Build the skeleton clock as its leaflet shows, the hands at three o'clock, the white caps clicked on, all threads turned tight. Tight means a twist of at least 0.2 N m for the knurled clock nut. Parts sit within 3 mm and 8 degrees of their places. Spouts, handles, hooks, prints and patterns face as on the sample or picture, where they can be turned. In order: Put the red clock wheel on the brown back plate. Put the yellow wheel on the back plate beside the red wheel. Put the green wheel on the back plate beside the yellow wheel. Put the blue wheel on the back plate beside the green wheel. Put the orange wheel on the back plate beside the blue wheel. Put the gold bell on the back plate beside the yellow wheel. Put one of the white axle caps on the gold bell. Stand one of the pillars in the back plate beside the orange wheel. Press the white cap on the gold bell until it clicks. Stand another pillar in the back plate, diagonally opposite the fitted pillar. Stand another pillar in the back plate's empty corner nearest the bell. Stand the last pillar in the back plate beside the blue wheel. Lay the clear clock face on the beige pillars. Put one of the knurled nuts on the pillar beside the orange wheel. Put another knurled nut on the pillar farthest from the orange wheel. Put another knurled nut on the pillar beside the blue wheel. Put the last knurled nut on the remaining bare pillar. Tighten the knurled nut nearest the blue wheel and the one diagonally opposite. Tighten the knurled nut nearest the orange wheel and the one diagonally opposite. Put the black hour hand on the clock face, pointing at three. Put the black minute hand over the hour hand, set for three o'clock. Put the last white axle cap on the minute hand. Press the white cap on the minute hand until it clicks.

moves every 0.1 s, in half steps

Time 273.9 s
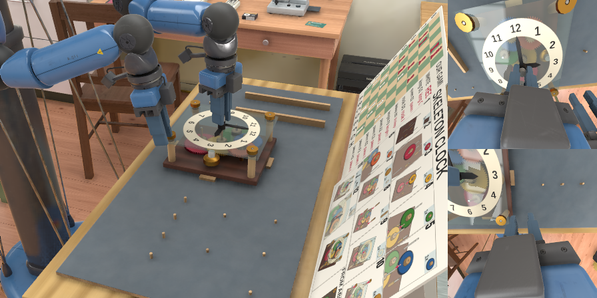C534 R470644467518598497486500401024e386608482 L500646491500600500439500420014e448595551

L503512503
L503504503
hold
hold
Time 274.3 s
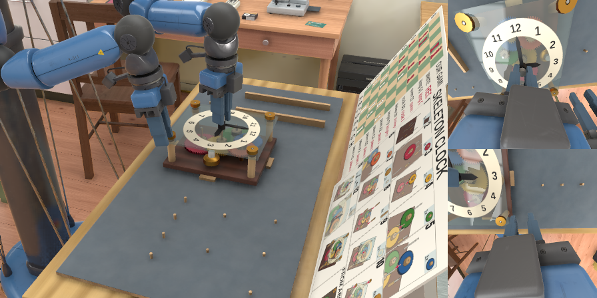C534 R470644466517598497486500401024e386608482 L500646491500600500439500420014e448595551

hold
L502504501500500500510
L502504501500500500506
hold
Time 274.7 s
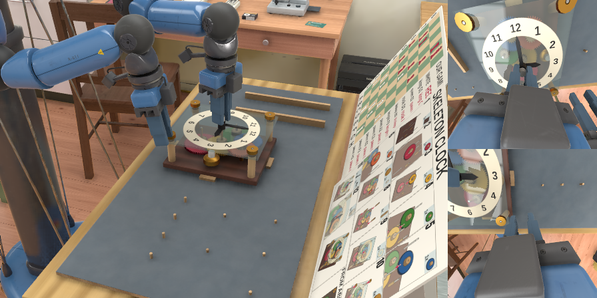C534 R470644466517598497486500401024e386608482 L500646491500600500439500420014e448595551

hold
hold
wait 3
L504482501
L504466501
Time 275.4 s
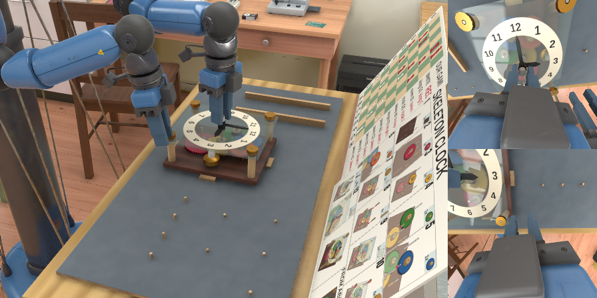C534 R470644466517598497486500401024e386608482 L500644491500600500439500420020e448595551

L504476501
hold
hold
hold
L504504501500500500480
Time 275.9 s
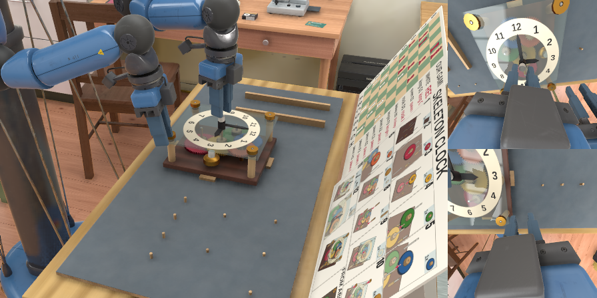C534 R470644466517598497486500401024e386608482 L500641491500600500439500420020e448595551

L504504499
hold
hold
hold
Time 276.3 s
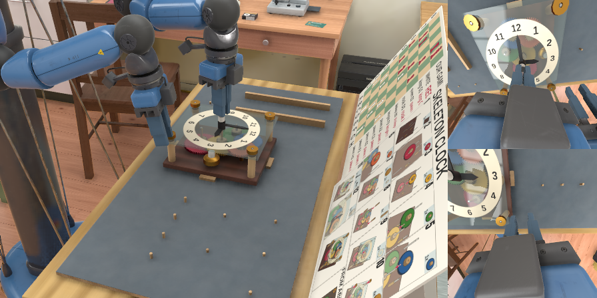C534 R470644466517598497486500401024e386608482 L500641491500600500439500420000e448595551

hold
hold
hold
L504512501
L504522501
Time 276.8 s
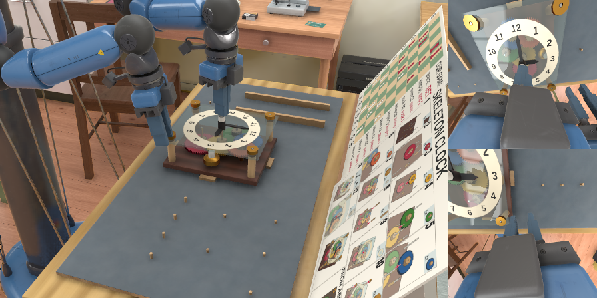C534 R470644466517598497486500401024e386608482 L500642491500600500439500420000e448595551

L504526501
L501532503
L501532504501502503500
hold
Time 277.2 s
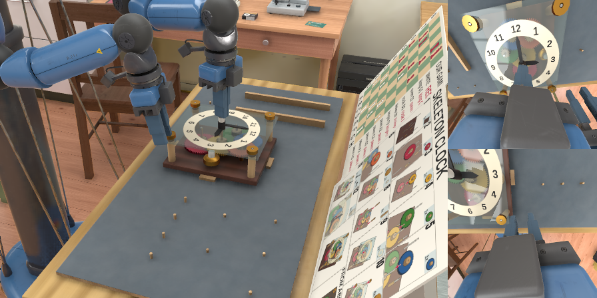C534 R470643467518598497486500401024e386608482 L500642491501600499439500421000e449594551

hold
hold
L501510503
L501492503
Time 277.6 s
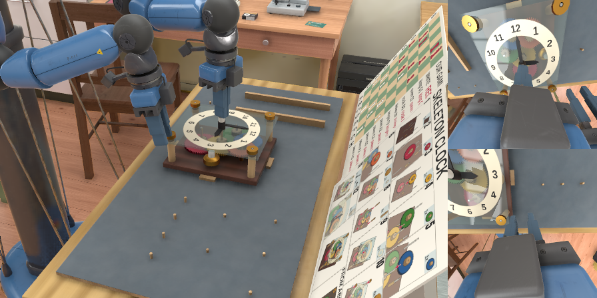C534 R470644467518598497486500401024e386608482 L500642491500600500439500421000e449595551

L504488501
hold
hold
hold
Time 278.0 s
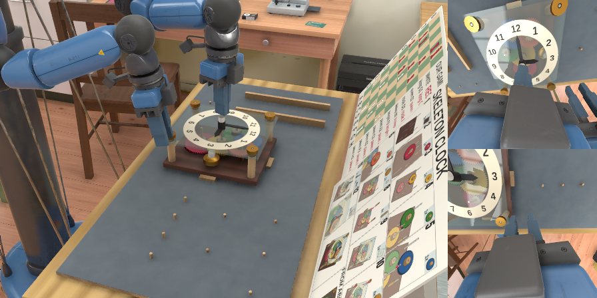C534 R470644466517598497486500401024e387608482 L500640491500600500439500421000e449595551

hold
L504504501
R502504490501504503540 L506498506500496500540
R496504475501512503540 L512488519499490497540
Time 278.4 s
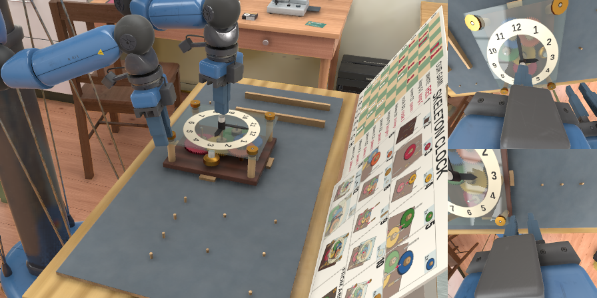C534 R470644465517599497484500401024e387608482 L500640491500600500440500420000e449595551

R488504455500518500540 L521488542498488495540
R481502434500520500540 L531500567498486493540
R481502429500520500540 L540510585498486493540
R485502441498520499540 L546514591498486495540
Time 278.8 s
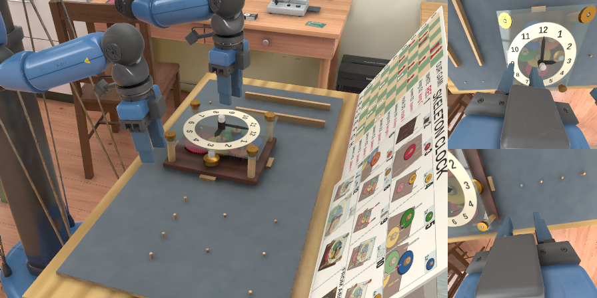C534 R466644452516599496470501405054e386608481 L506638504505600498448501414042e447598559

R491504461497514501537 L547516594498486495540
L546516595498486495534
R503502499500502500500 L544514595498486493500
L545514593498486493500
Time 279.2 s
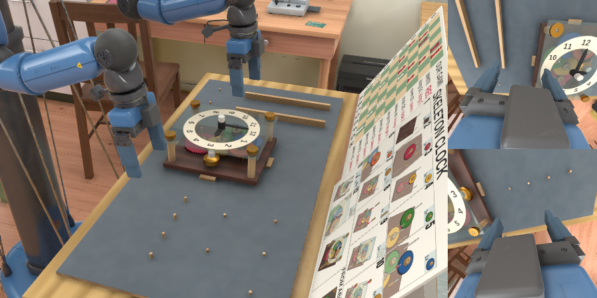C534 R464644447516599494464500407091e386608481 L516641525509600497458501409090e446601568

L545514593498486495500
L545514593496486494500
L540514583496486492500
L532512565498486493500
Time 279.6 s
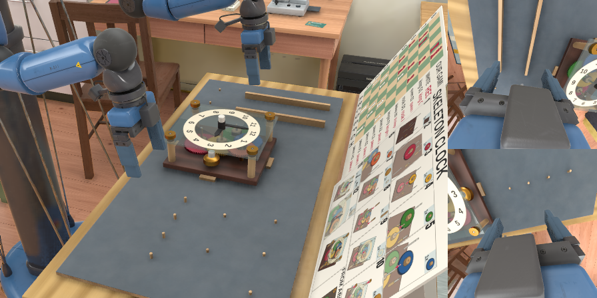C534 R464644447516599494464500407091e386608481 L525643545514599495468500405090e445602575

L521508542499490496500
L511506517
L505504504500498500500
hold
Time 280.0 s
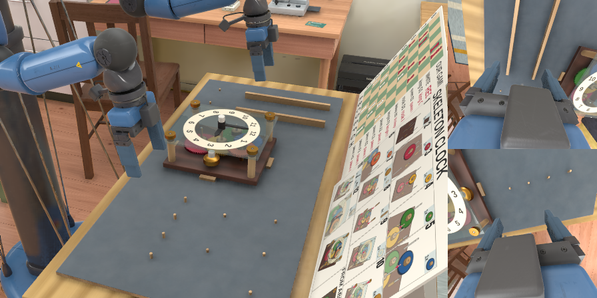C534 R464644447516599494464500407091e386608481 L528644550517598495473500404090e445603577

hold
hold
hold
hold
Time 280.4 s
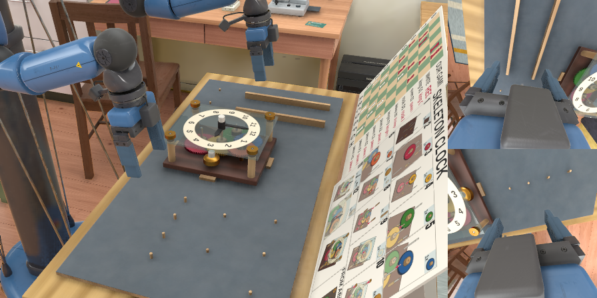C534 R464644447516599494464500407091e386608481 L528644550517598495473500404090e445603577

hold
hold
hold
hold
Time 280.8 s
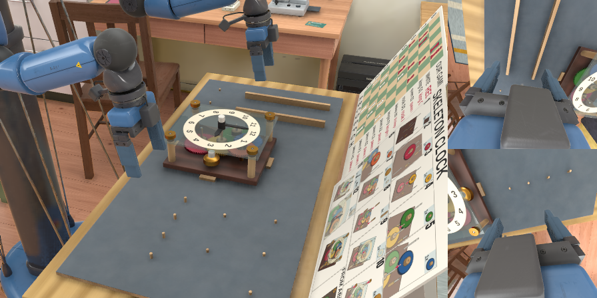C534 R464644447516599494464500407091e386608481 L528643550517598495473500404090e445603577

done
